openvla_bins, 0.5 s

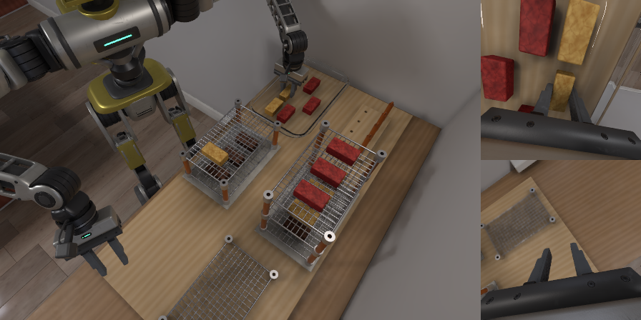R -272 221 622, 26 82 50, -87 43 -25, 36. L 176 -255 1085, 1 53 85, -78 -52 34, 30. Base. Camera 828, -1 -53 -85

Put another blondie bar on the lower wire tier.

128 128 128 128 128 128 83 127 114 104 128 125 123 65 128 128 128
